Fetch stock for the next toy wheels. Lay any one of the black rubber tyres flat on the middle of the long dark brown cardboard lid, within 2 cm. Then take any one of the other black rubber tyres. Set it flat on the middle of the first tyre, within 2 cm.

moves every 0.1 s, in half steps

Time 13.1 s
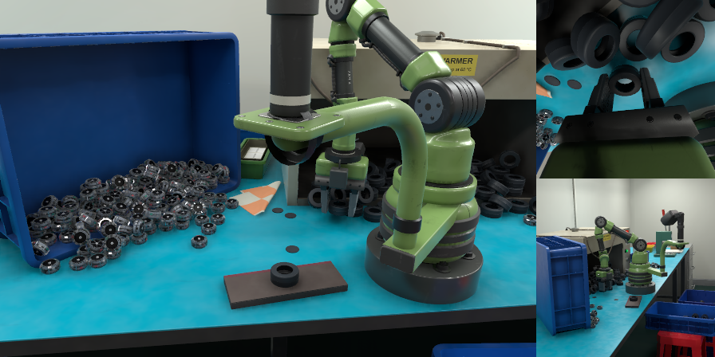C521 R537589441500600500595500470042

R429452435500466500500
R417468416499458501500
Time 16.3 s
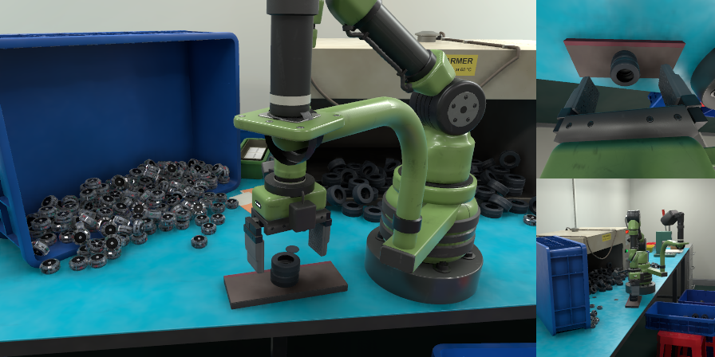C521 R509581385500600500590500544094

R500406500
R500424500
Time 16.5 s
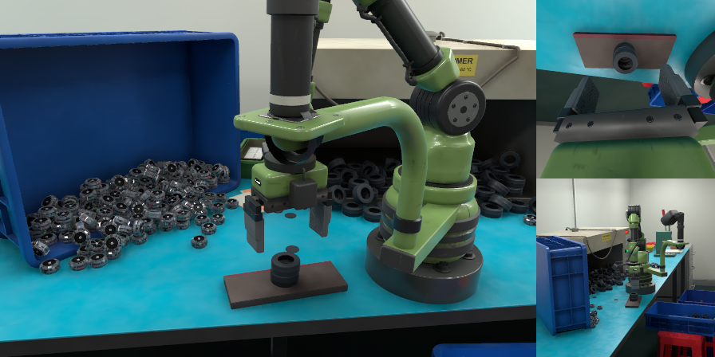C521 R509573385500600500590500544094

R500452500
hold
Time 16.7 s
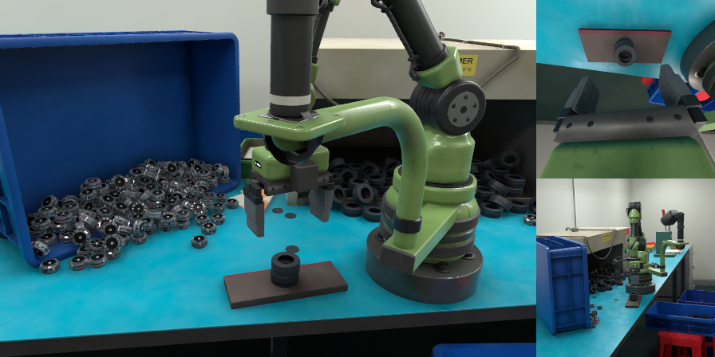C521 R509568385500600500590500544094

hold
hold
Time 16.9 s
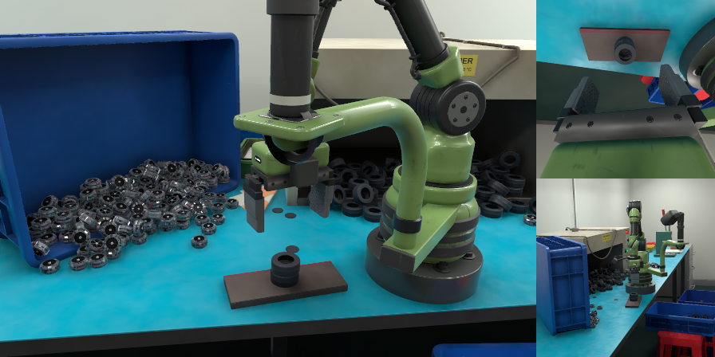C521 R509567385500600500590500544094

hold
hold
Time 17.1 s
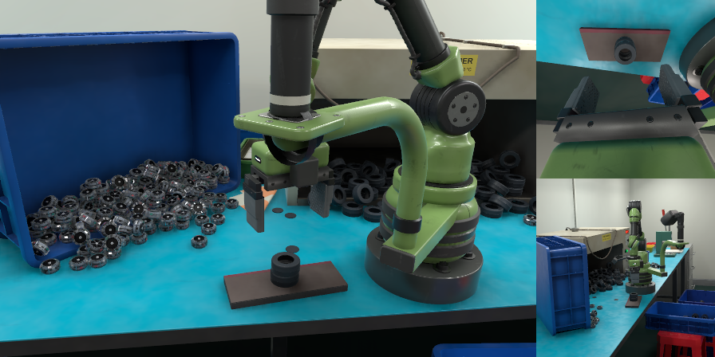C521 R509567385500600500590500544094

hold
hold
